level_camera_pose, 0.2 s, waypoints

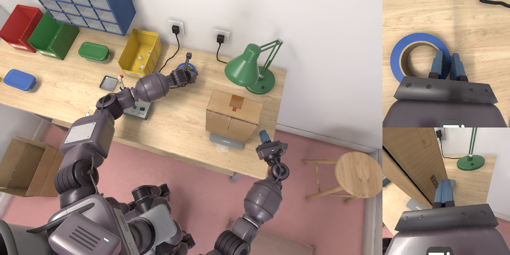R 265 948 285, -24 7 97, 97 5 24, 0. L -47 1058 671, 37 72 58, 85 -1 -53, 20. Camera 1090, -5 95 32, 100 5 0
R566737321476507597597505524000 L488764418537572558585499447020

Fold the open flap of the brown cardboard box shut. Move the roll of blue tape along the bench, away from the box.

L488765418537572558585499447046
